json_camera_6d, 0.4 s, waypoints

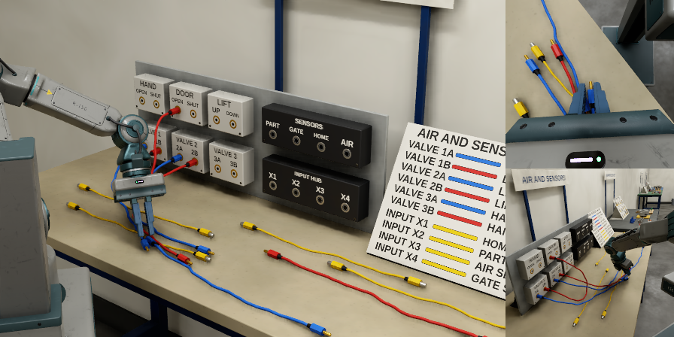R -236 137 1859, 17 98 -13, -95 13 -29, 12. Base. Camera 847, -1 -93 -36
{"arm": {"position": [-0.236, 0.137, 1.859], "rotation": [0.266, -0.173, -0.948, -0.948, 0.131, -0.289], "gripper": 0.012}, "base": [0.000, 0.000, 0.000]}

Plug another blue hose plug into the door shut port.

{"arm": {"position": [-0.233, 0.167, 1.859], "rotation": [0.281, -0.166, -0.945, -0.943, 0.138, -0.304], "gripper": 0.012}, "base": [0.000, 0.000, 0.001]}
